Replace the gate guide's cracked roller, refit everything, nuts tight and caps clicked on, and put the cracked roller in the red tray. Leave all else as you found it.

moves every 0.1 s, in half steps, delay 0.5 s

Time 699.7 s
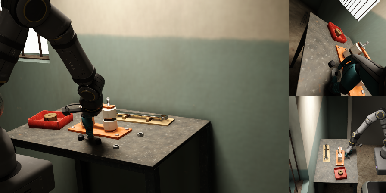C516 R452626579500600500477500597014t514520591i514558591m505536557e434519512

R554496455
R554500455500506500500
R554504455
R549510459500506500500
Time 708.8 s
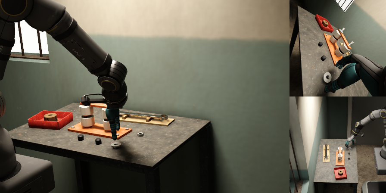C516 R473616561500600500498500600055t513504606i520570605m505572605e428515506

Rt500504500i500499500m500499500
Rt500505500i500498500m500499500
R500504500t500501500i501500500m500501500
R501514502t500502500i500501500
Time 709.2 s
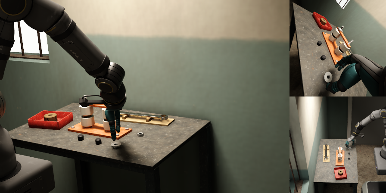C516 R473616561500600500502500600048t513506605i520567605m505567605e428515506

R501528502
R501542502i500501500
R501544502
R501538502
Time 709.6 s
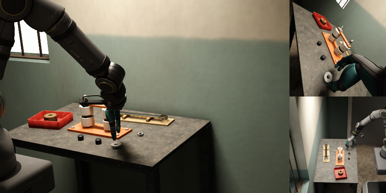C516 R473617561500600500502500600042t513511605i520565605m505565605e428515506

R501524502
hold
hold
hold
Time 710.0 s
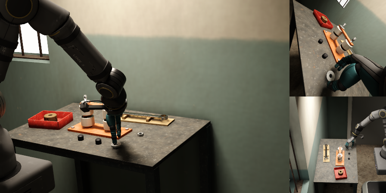C516 R473621562500600500502500600042t513512605i520567605m505567605e431516506

Rt500503500i500497500m500497500
Rt500508500i500491500m500492500
Rt500506500i500493500m500493500
Rt500505499i500498499m500498499
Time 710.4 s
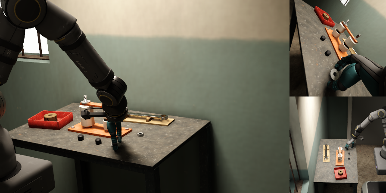C516 R473625562500600500502500600042t513512605i520566605m505567605e435519506

Rt500501500i500498500m500498500
Rt500504500i500495500m500495500
Ri500496500m500496500
Rt500504500i500496500m500496500
Rt500504499i500499499m500500499
Rt500507498i499497499m500499499
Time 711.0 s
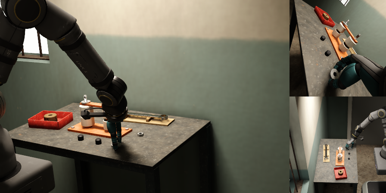C516 R473625562500600500502500600029t513518605i520560605m505560605e435519506

hold
Rt501507498i499495499m500497499
R500498500t501507499
R500496500
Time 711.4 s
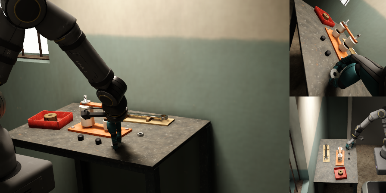C516 R473625562500600500502500600025t513519605i520558606m505557605e435519506

R500492500
R501490502
R501486504
R498468511
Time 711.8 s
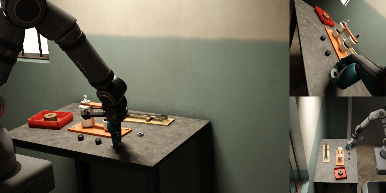C516 R473625562500600500502500600024t513521604i520558605m505557605e435519506

R497446522
R493422535
R492410546
R491402552
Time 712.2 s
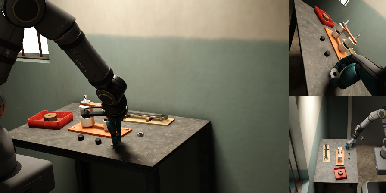C516 R473624562500600500502500600024t513521604i520558605m505557605e434518506

R490402554
R489408560500504500500
R487420567502508499500
R486442579502516499500
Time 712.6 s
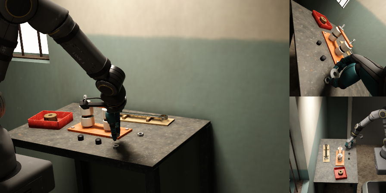C516 R472617564500600500502500600024t513521604i520558605m505557605e429515507

R485464588502524499500
R484490586501534502500
R486508572501542502500
R491516549501542502500
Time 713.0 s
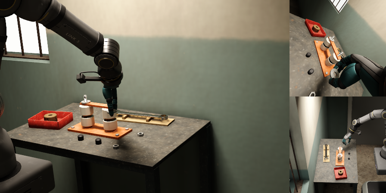C516 R471601573500600499502501600024t513521604i520558605m505557605e420512509

R496518528502536499500
R498514511502524499500
hold
R500502500
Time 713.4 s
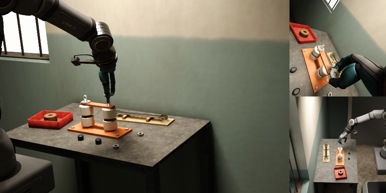C516 R468594586500600499513501599024t513521604i520558605m505557605e418512511

hold
hold
R502500499
R502502499
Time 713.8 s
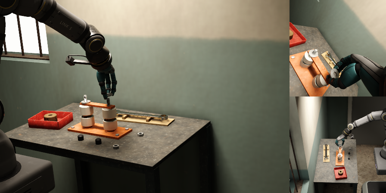C516 R467597593500600500535500594024t513521604i520558605m505557605e417512514

R502506499
R502508499
R502508499
R502508499
R502506499
R500506500
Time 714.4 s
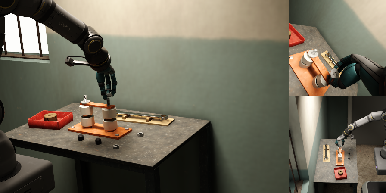C516 R467597593500600500536500593024t513521604i520558605m505557605e417512514

hold
hold
hold
hold
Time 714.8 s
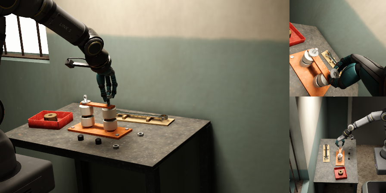C516 R467599592500600500536500593024t513521604i520558605m505557605e418512514

R502502499
R502504499
R502508499
R500512500
R500518500
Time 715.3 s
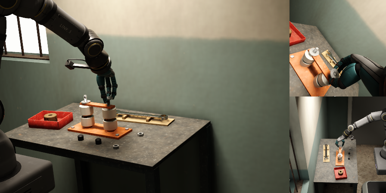C516 R467599592500600500536500593024t513521604i520558605m505557605e418513514

R500522500
R500522500
R500516500
R500510500
hold
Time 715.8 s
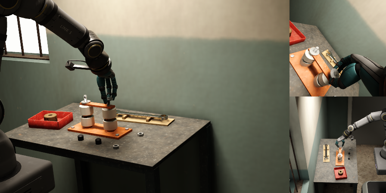C516 R467600592500600500536500593024t513521604i520558605m505557605e419513514

hold
Rt502507498m500498500
hold
hold
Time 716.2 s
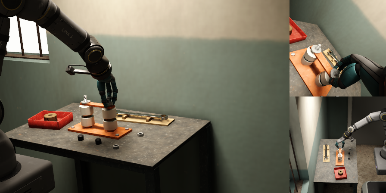C516 R467604592500600500536500593024t513521604i520558605m505557605e420513515

Rt501503500i500497500m500499500
Rt499500501i500499500m500500499
Rt499499501i500501500m500501500
Rt499498500i500502500m500502500
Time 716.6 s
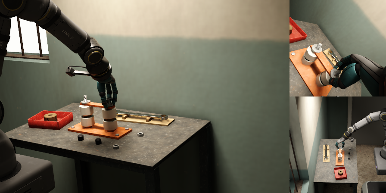C516 R467604592500600500536500593024t513521604i520558605m505557605e421514515

Ri500502500m500502500
Rt500497500i500503500m500503500
Rt500493500i500506500m500507500
Ri500506500
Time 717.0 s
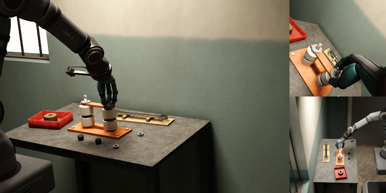C516 R467604592500600500536500593025t513520605i520558606m505558605e421514515

hold
hold
hold
hold
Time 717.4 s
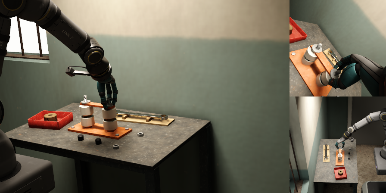C516 R467604592500600500536500593029t513518605i520561606m505560605e421514515

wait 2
R503496500
R503488500
R503476500
R500462500
R501452494500494500500
R503446483500486500500
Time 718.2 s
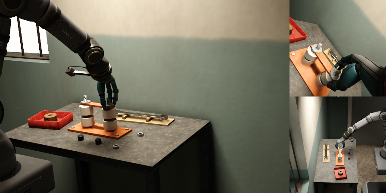C516 R467604592500600500536500593042t513512605i520566606m505566605e421514515

R508454464498470501500
R513468443498450501500
R516496427498434501500
R516530421500426500500
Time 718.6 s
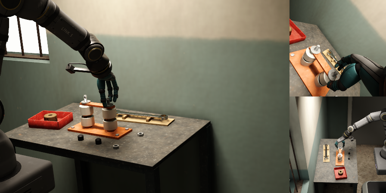C516 R467601592500600500536500593042t513512605i520566606m505566605e419513514

R515560419500426500500
R516580421500428500500
R518590423500430500500
R517592425500432500500
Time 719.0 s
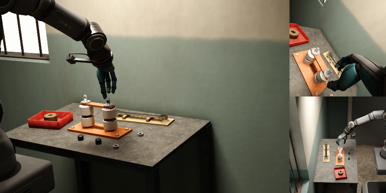C516 R468594588500600499523501597042t513512605i520566606m505566605e416512511

R514580435500440500500
R511562450500454500500
R506540468500470500500
R503520483
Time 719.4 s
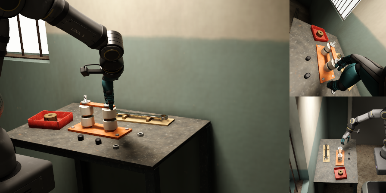C516 R470601575500600500482500598042t513512605i520566606m505566605e424514509

hold
hold
hold
hold
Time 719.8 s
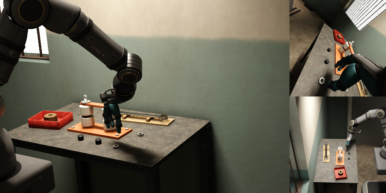C516 R473614564500600500449500586042t513512605i520566606m505566605e437520508

hold
hold
R500500503
hold
hold
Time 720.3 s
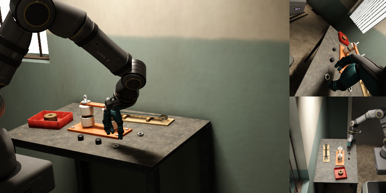C516 R473617561500600500443500582042t513512605i520566606m505566605e439521508

R500510500498498501500
R500522500498496501500
R500538500
R500548500500496500500
R500544500
R500532500
hold
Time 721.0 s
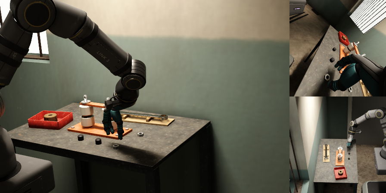C516 R473618562500600500443500582042t513512605i520566606m505566605e439521508

R500506500
hold
hold
Rt500507500i500494500m500495500
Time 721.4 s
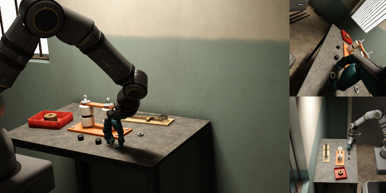C516 R473625562500600500441500581042t513512605i520566606m505566605e443525509

Rt500513500i500488500m500489500
Rt500514500m500488500
R500504500t500513499i499486499m500488500
Rt500503499i499497499m500499500
Rt501508498i499496499m500498499
Rt501509498i500497499m500498499
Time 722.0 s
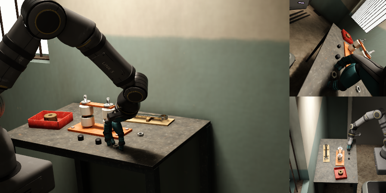C516 R473626562500600500441500581041t513512605i520566606m505566605e444525509

hold
Rt501506499
hold
R500500503500498500500i499496499
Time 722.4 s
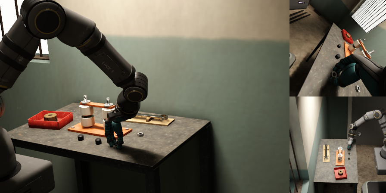C516 R473626561500600500441500581016t512524605i520552605m505553605e444525509

R500496503500496500500t501506498
R499492506
R499488506500494500500
R498472514500484500500
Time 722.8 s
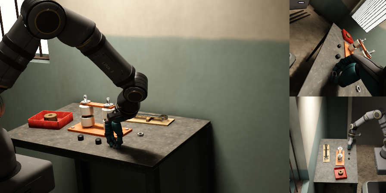C516 R473626561500600500441500581013t513527604i520552605m505552605e444525509

R496450528500466500500
R492426546500446500500
R488410558500430500500
R488402565500420500500
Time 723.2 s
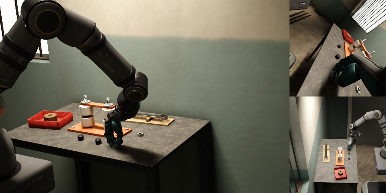C516 R473626562500600500440501580012t512527604i520552605m506552605e444525509

R488398568500414500500
R488402568498412501500
R486412569498410501500
R486436572498410501500
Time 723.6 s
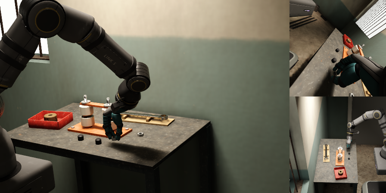C516 R472619565500600500429500570012t512527604i520552605m506552605e443525511

R486464575500408500500
R486490569500416500500
R490506557500430500500
R493508538500454500500
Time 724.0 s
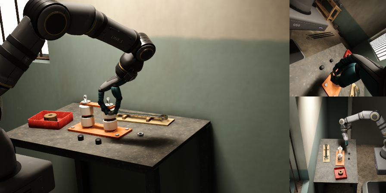C516 R470602576501600500405500530012t512527604i520552605m506552605e444528519

R497506520500476500500
hold
hold
hold
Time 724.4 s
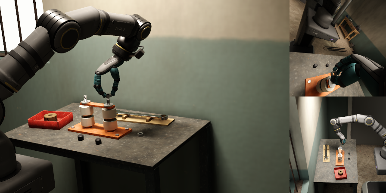C516 R468594588500600500402500479012t512527604i520552605m506552605e447539534

R500502500
R500504500
R500508500t502505499i499495498m500498499
R500512500
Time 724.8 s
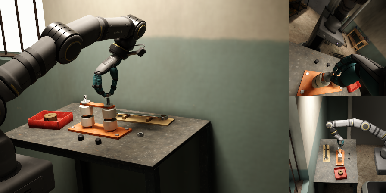C516 R467596593500600500409500459012t512527604i520552605m506552605e446547542

R502512499
R502510499
hold
hold
R500500500
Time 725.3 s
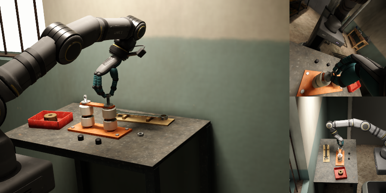C516 R467597593500600500409500459012t513527604i520552605m506551604e446547542

R500500500
hold
hold
R500506500t501507499i499495499
